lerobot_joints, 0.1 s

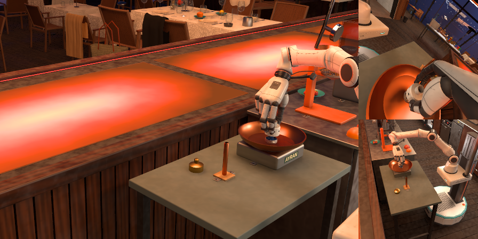R joints 30 43 59 -11 122 -167, 624 -203 952, 1 0 -100, -7 100 0, 50, tips 21 30 176, 34 101 178, 9 101 177, -14 61 80, -31 59 72. Torso joints 440. Base. Camera -265 1470 1673, 59 -72 -36, -76 -65 3
{"j1.pos": 29.5, "j2.pos": 42.8, "j3.pos": 59.5, "j4.pos": -11.4, "j5.pos": 122.2, "j6.pos": -167.2, "grip.pos": 36, "thumb_x.pos": 21.4, "thumb_y.pos": 30.1, "thumb_z.pos": 176.3, "index_x.pos": 33.5, "index_y.pos": 101.2, "index_z.pos": 178.4, "middle_x.pos": 8.7, "middle_y.pos": 100.9, "middle_z.pos": 177.5, "ring_x.pos": -14.1, "ring_y.pos": 60.7, "ring_z.pos": 79.8, "little_x.pos": -30.9, "little_y.pos": 59.0, "little_z.pos": 72.5, "t1.pos": 440.0, "forward.pos": 0.0, "left.pos": 0.0, "turn_left.pos": 0.0}

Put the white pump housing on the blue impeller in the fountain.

{"j1.pos": 29.4, "j2.pos": 43.2, "j3.pos": 59.2, "j4.pos": -11.8, "j5.pos": 122.4, "j6.pos": -167.0, "grip.pos": 25, "thumb_x.pos": 22.6, "thumb_y.pos": 44.5, "thumb_z.pos": 173.5, "index_x.pos": 32.6, "index_y.pos": 92.9, "index_z.pos": 176.9, "middle_x.pos": 8.6, "middle_y.pos": 95.4, "middle_z.pos": 175.6, "ring_x.pos": -14.3, "ring_y.pos": 61.1, "ring_z.pos": 79.5, "little_x.pos": -30.2, "little_y.pos": 58.6, "little_z.pos": 73.0, "t1.pos": 440.0, "forward.pos": 0.1, "left.pos": -0.2, "turn_left.pos": 0.0}
